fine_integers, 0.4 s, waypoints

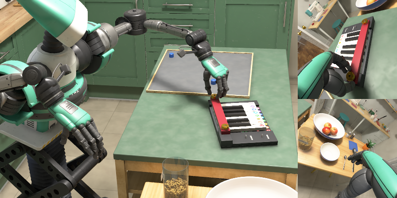R 402 -332 218, 1 0 -100, 100 1 1, 96, tips 15 -12 123, 21 106 124, 4 106 125, -13 107 122, -28 104 102. L 516 362 67, 0 0 -100, -94 34 0, 29, tips 15 -25 124, 24 -68 125, 6 -69 126, -10 -41 62, -21 -40 56. Base. Camera 1086 -1215 915, -42 78 -46, 89 45 -4
40241,-33181,21834,22117,22296,104,9600,1496,-1205,12306,2110,10566,12423,396,10633,12532,-1254,10669,12162,-2814,10437,10222,51593,36170,6728,-18084,25630,-17,2891,1545,-2508,12408,2359,-6848,12490,588,-6950,12575,-1004,-4086,6178,-2138,-3962,5593,0,0,0

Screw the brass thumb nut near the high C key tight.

40256,-33187,21820,22116,22296,107,9600,1492,-1200,12307,2112,10562,12425,393,10631,12533,-1256,10666,12164,-2815,10434,10224,51652,36025,6691,-25788,17901,-24,2937,1557,-2482,12411,2359,-6948,12490,589,-6940,12578,-1003,-4092,6441,-2160,-3960,5858,3,4,-1
